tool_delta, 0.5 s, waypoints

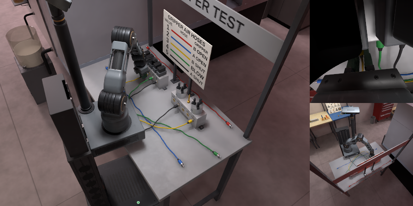R -82 1169 1289, 14 99 10, 54 1 -84, 15. Base. Camera 1227, 0 75 67, 100 0 0

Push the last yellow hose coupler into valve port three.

R525501504500501501485 B500500501
